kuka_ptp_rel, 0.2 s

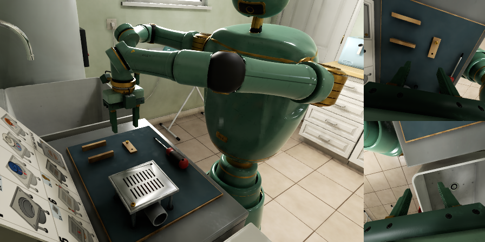R joints 104 81 -88 128 -125 116 100, 375 -353 133, 0 0 -100, 100 -1 0, 60. L joints 110 -10 -101 62 135 -102 14, 504 -98 123, 1 2 -100, -100 -4 -1, 59. Torso joints 281. Base. Camera 754 494 499, -55 -68 -48, -81 59 8

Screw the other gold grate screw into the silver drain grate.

R: PTP_REL {A1 -0.01, A2 -0.06, A3 -0.01, A4 -0.05, A5 -0.01, A6 0.01, A7 0.00}
L: PTP_REL {A1 -0.06, A2 -6.47, A3 -3.54, A4 -5.06, A5 0.93, A6 3.84, A7 17.20}
